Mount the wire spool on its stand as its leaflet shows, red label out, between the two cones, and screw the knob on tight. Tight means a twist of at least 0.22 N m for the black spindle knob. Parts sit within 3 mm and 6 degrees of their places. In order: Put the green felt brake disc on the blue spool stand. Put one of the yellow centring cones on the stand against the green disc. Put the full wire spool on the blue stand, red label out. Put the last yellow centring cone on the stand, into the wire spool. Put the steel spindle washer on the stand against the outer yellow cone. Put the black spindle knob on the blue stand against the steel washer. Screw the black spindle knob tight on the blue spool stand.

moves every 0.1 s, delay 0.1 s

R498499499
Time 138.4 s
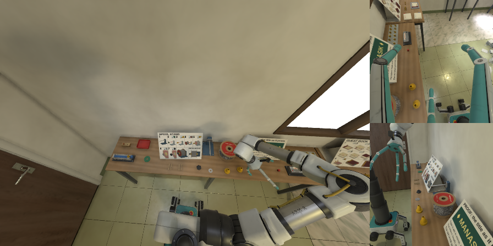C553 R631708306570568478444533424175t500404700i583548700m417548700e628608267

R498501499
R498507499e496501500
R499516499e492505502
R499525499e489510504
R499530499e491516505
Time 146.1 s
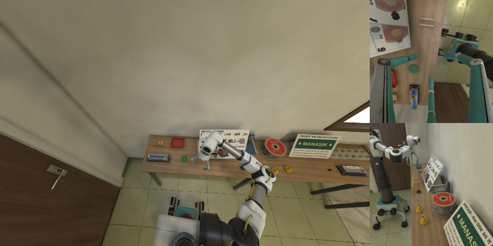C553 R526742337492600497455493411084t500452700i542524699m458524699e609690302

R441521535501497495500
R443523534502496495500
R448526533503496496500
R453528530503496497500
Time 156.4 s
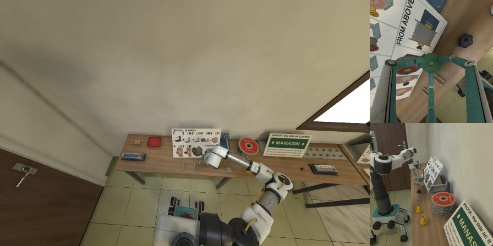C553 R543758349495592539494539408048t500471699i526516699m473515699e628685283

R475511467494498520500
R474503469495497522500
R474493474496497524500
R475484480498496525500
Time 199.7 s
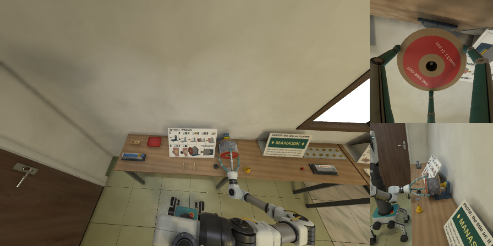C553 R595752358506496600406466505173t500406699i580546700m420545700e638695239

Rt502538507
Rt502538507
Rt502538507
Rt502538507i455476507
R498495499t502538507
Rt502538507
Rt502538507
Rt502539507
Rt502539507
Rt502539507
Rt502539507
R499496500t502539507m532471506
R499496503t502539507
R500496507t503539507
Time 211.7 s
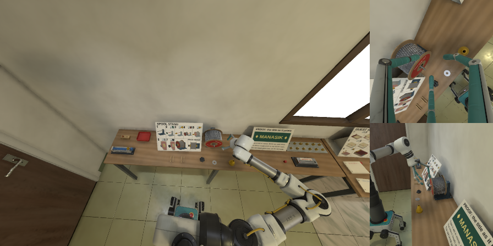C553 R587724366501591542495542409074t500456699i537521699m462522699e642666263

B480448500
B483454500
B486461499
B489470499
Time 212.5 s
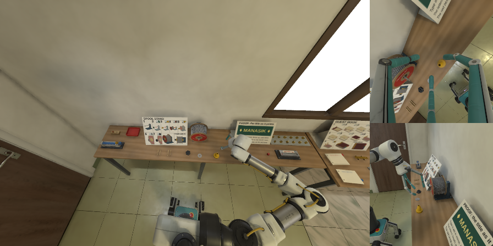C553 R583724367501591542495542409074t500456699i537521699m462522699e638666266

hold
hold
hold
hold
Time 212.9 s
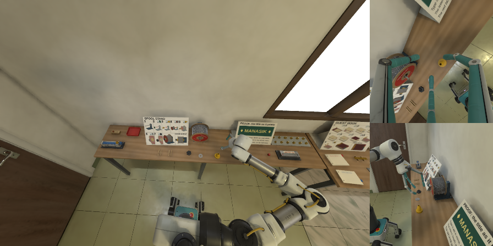C553 R586724366501591542495542409074t500456699i537521699m462522699e641666264

hold
hold
hold
R498503500502501499500
R498508501503501498500
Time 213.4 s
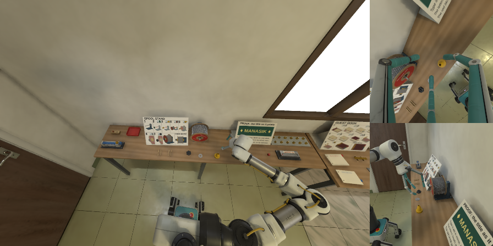C553 R586724366501591542495542409074t500456699i537521699m462522699e641666264

R497516502506503497500
R495524503509504496500
R492533501513505495500
R489539499516506494500
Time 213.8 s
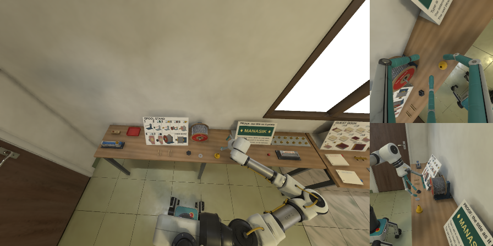C553 R586730368506588548493548413074t500456699i537521699m462522699e641670263

R484542494519507494500
R480542489520507495500
R476540482521507495500
R475537476522506496500
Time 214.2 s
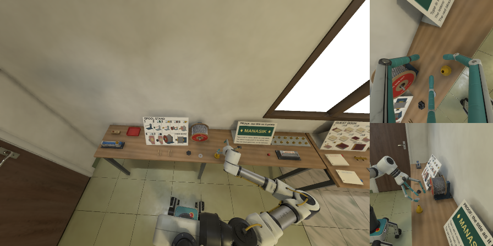C553 R582743367515576563490565424074t500456699i537521699m462522699e639682262

R475535470523506497500
R477534468523506497500
R480533471521506498500
R484532476519505498500
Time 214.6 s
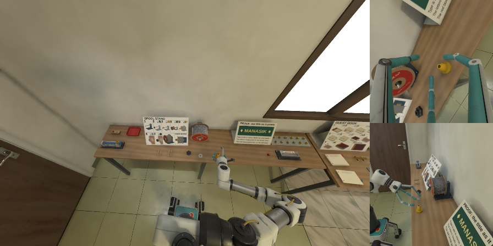C553 R576754359523558578488581443074t500456699i537521699m462522699e635697258

R489528484515504499500e488527494
R493524490512503499500e490519497
R497518497e494511499
R499513501505501500500
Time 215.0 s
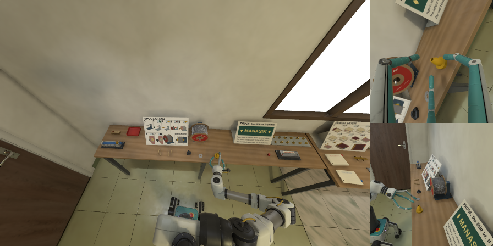C553 R573762355527545585487589457074t500456699i537521699m462522699e631705258

R500507503
R500503502501500500500
hold
hold
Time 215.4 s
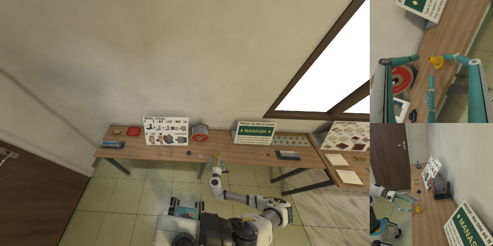C553 R573765356528542586487591460074t500456699i537521699m462522699e630706258

hold
R500501503
R501504507
R503509513
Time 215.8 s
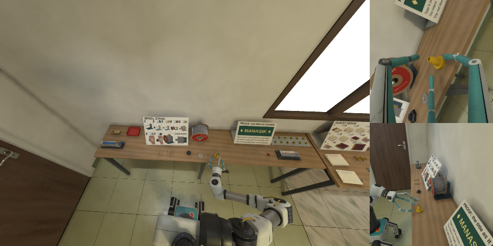C553 R574766357528542586487591460074t500456699i537521699m462522699e630706258

R504513517
R505515520500500499500
R505515520
R505513517
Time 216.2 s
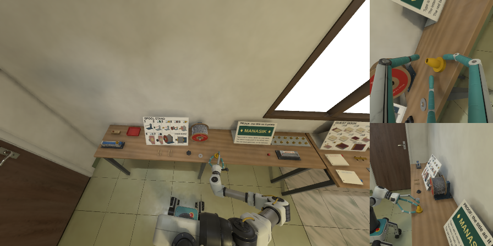C553 R576770363528542586487591460074t500456699i537521699m462522699e628707260

R504511514
R503508510
R501505506
R500502503
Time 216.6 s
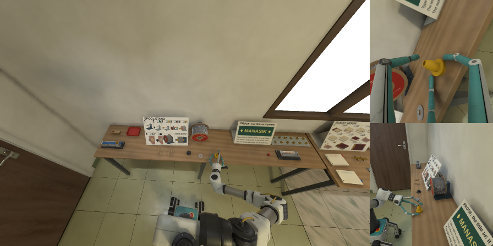C553 R577774367528542586487591460074t500456699i537521699m462522699e627708262

hold
hold
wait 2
Rt500503500i498499500m503499500
R499500499t500508500i493496500m504498500
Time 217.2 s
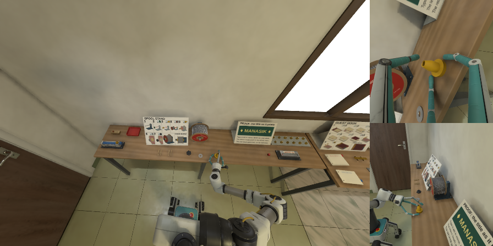C553 R577774367528542586487591460073t500457699i537521699m463521699e627708262

Rt500505500i496498500m504498500
R499500498t500505500i496498500m504498500
R499500498t500504500i496498500m504498500
R499501498t500501500i500500501m501500500
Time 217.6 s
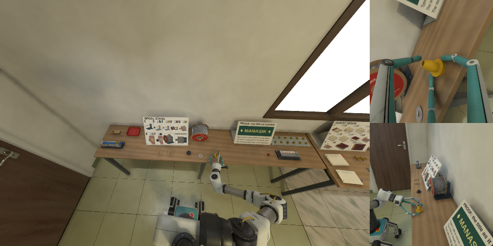C553 R577775367528542586487591460059t500465699i531518699m468518699e627709262

Rt500504499i494497499m506497499
Rt500508499i489494498m511494498
R498499499t500511498i485492497m515492497
Rt500497501i499501501m501501501
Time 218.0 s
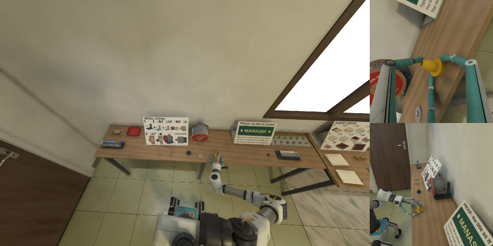C553 R577775367528542586487591460050t500471698i529515699m470515699e627709262

hold
Rt500494501i499503500m502503500
Rt500498500
R499497499t500501500
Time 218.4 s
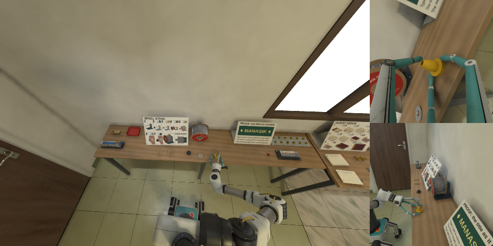C553 R577775367528542586487591460057t500465700i531517700m470517700e627709262

R500494500499500501500t500501500i497501500m503501500
R500491500495499502500
R501487502491498503500
R501486503486497504500i496499499m504499499
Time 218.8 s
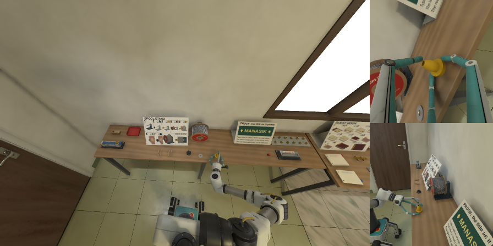C553 R577773367527546584486589456057t500467699i531519700m470519700e628706262

R501487504481497505500i496498499m504498499
R501489505478496506500
R500490505476495506500i496498499m504498499
R500491506476495506500i495498499e511467514
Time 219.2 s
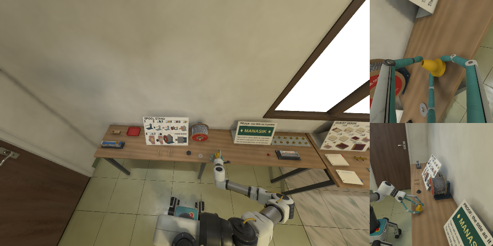C553 R577771368520565573483576437056t500467699i530518700m470518700e632698264

R500491506476495506500i495498499m505498499
R500492506476495506500
R500493506475495506500
R500495505475496505500i494498499
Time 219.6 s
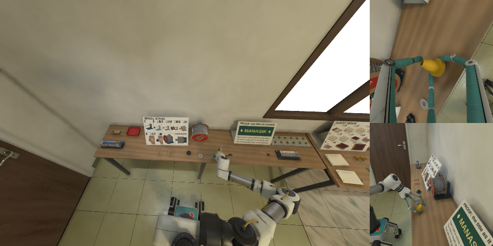C553 R577771369512583554483555418056t500467699i530517700m470517699e634689270

R499496506475496505500
R499497506475495505500m506498499
R499497506475495505500
R499498506475495504500i494499499
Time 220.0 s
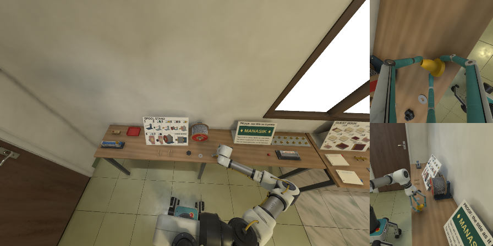C553 R577771369505595529486530406055t500467699i530516700m470516699e631683279

R498499506475496504500
R498500506475496503500i493499499
R498502505475496503500m507499499
R498503505475495503500
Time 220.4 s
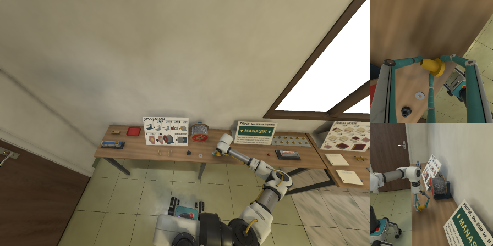C553 R577772370501600502490502401055t500467699i530517700m470516699e623680291

R498503505476495502500
R498503504480496502500i493499499
R498503503485497501500
R498503501490498500500i492499499
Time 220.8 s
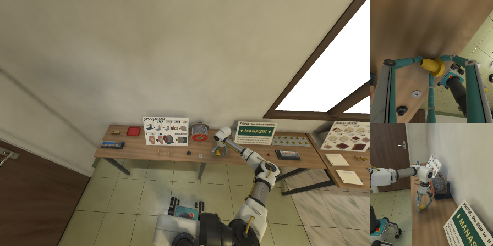C553 R577774369499598479494478403055t500467699i530516700m470516699e613681302

R498503499495499500500m508500500
hold
hold
R500499499
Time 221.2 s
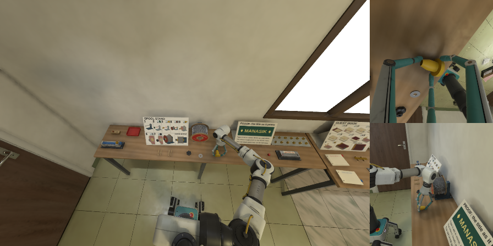C553 R577775369499597474495474404055t500467699i530516700m470517700e610681304

Rm509498498
hold
hold
hold
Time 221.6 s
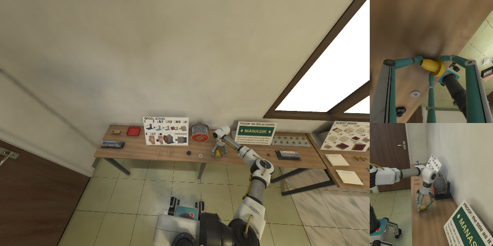C553 R577775369499597474495474404055t500466700i530517700m471517700e610681304

Rt500498500i493501499m507500498
Rt500492500i499504499m501503498
Rt500491500i502506499m498505498
Ri503505499m497504499
Ri504503499m496503500
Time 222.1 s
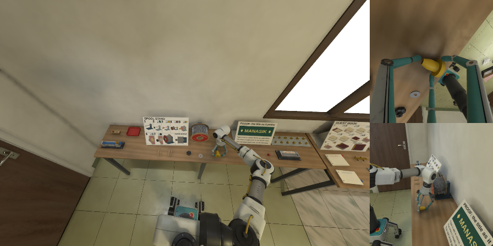C553 R577775369499597474495474404066t500458699i531522699m469521698e610681304

Rt500499500i505500500m495501501
Ri504499501m495500501
R499498499m497499501
hold
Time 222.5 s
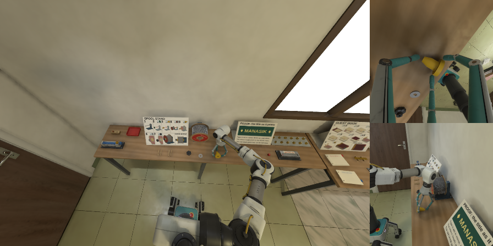C553 R577775369499597474495474404074t500457699i537522699m463522699e610681304

R499497499
hold
hold
hold
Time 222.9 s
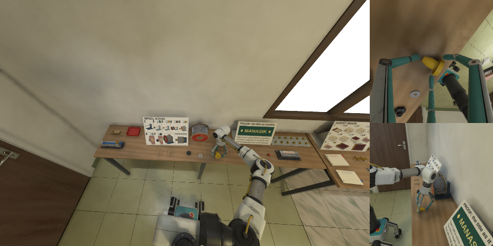C553 R577774369499597474495474404074t500457699i537522700m463522700e610681304

R499499499503500499500
R499498498506500499500
R499498495512500499500
R499497493517500499500
R499497492521500499500e535497465
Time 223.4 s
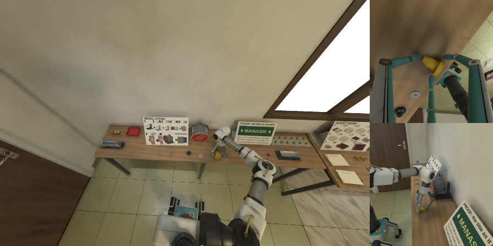C553 R577774369500598482495482402074t500457699i537522700m463522700e616681299

R499496491523500499500
R498497491524500500500
R498498490524499500500
R497498489524499500500
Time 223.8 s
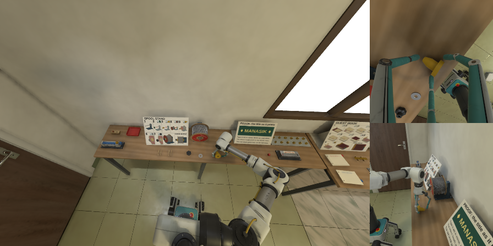C553 R578774369501600507495507400074t500457699i537522700m463522700e627681286

R498498489525499499500
R498499489525500499500
R498499489525500499500
R498499490525499500500
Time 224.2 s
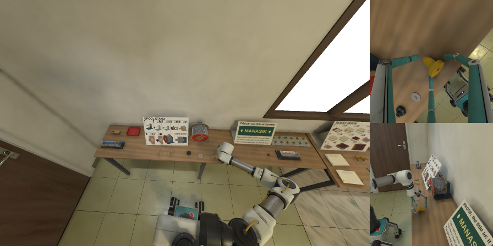C553 R577774368502594534496534406074t500457699i537522700m463522700e634684273

R498500490525499500500
R498501489525499499500
R498502489525499499500
R497502489525499499500
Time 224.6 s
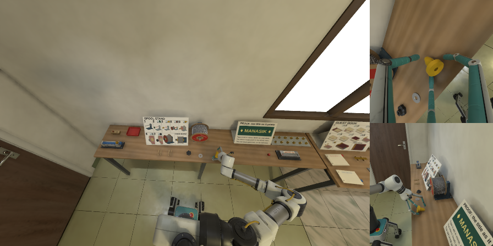C553 R577773367503581558497558419074t500457699i537522700m463522700e637689261

R498503489525499499500
R498503489526499499500
R498504490526499499500
R498505490525499499500
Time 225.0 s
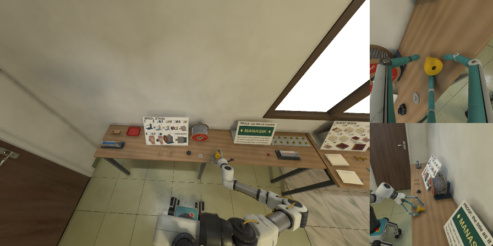C553 R577773365504563578498578437074t500457699i537522700m463522700e637695252

R498505490523499499500
R497504492519499499500
R498502494514499499500
R497501496509499500500
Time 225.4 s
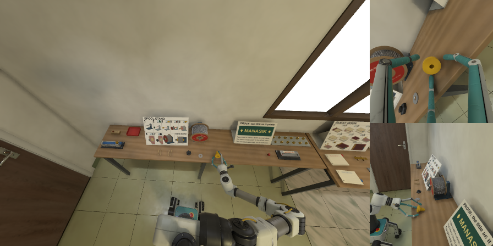C553 R577774363504542590499591458074t500457699i537522700m463522700e635701247

hold
hold
hold
hold
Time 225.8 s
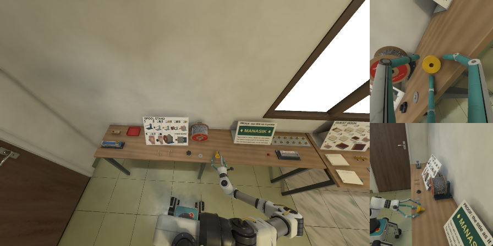C553 R577774363503537593499593463074t500457699i538521700m463521700e634702247

hold
Rt500506500i495497500m505497500
R499500499500501500500t500511500i490495500m510495500
Rt500512500i489494500m511494500
Rt500512500i489494500m511494500
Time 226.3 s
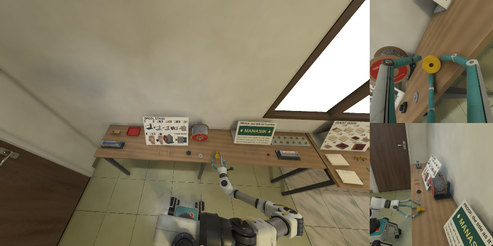C553 R577774363503537593499593463053t500467700i529517700m471517700e634703247

Rt500504499i495497499m505497499
Rt500513496i485491495m516491495
Rt500523492i472484489m529483489
Rt500529490i465480485m535479485
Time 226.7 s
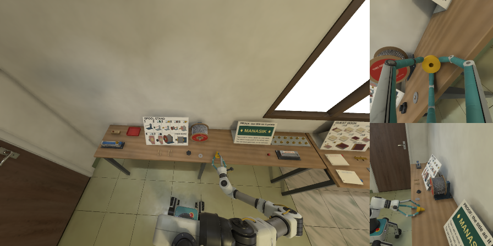C553 R577774363504537593498593463045t500471698i524514699m475515699e634703247

R499497499t500528491i466480486
R499495499t500527492
R498490499t500526492
R496485500501500499500i466479486m535478485
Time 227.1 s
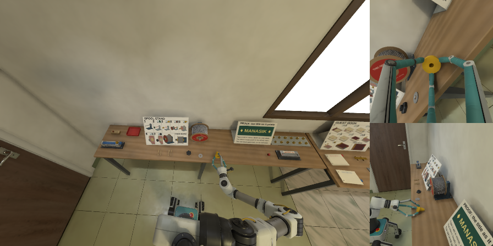C553 R577773363504537593498593463044t500472698i524515699m475515699e634702246

R491480501502500499500e502494502
R483477501504500500500e499499505
R473476502507500500500
R462477503510500500500
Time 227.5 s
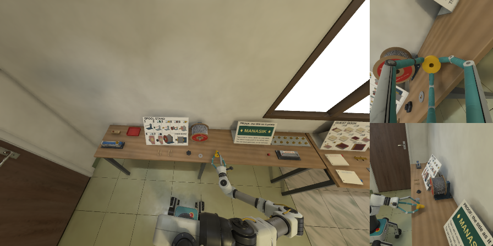C553 R573767363504534594499594466044t500472698i524515699m475515699e634702248

R451478504512501499500
R441480505514501499500
R435482505516501499500
R434483506517501499500e458543525
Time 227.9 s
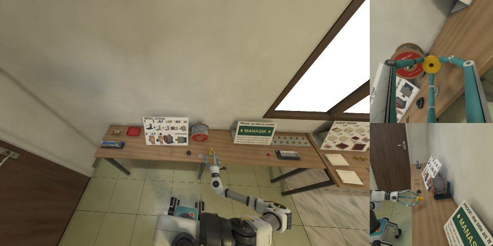C553 R556760365505520598499598480044t500472698i524515699m475515699e625714254

R439484505516501499500
R446486504514500499500
R456489503511500500500
R468492502508500500500
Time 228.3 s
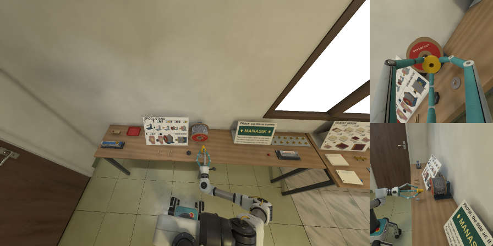C553 R538754367505504600500600496044t500472698i524515699m475515699e612726261

R479494501
hold
hold
hold
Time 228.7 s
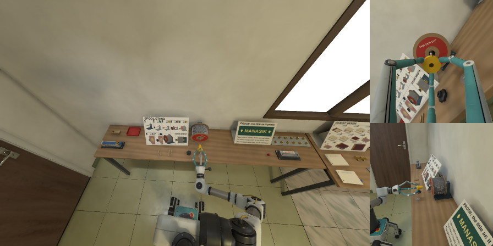C553 R534753367506500600500600500044t500472698i524515699m475515699e608729262

hold
R499498504
R500497509499499500500
R501496517
R502496522498499500500
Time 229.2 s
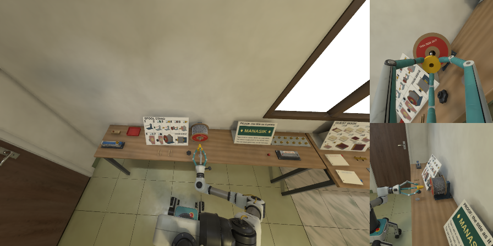C553 R534753370505501600500600499044t500472698i524515699m475515699e609728263

R501496523
R501497521e501494512
R500497518499500500500
R500498516
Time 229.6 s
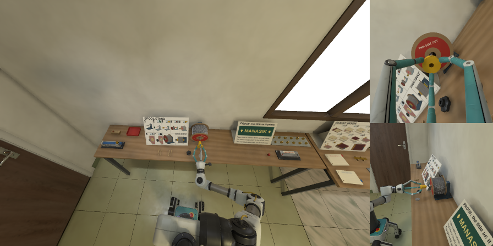C553 R534752377505502600500600498044t500472698i524515699m475515699e608727267

R500498515
R500499516
R500499520
R500499525
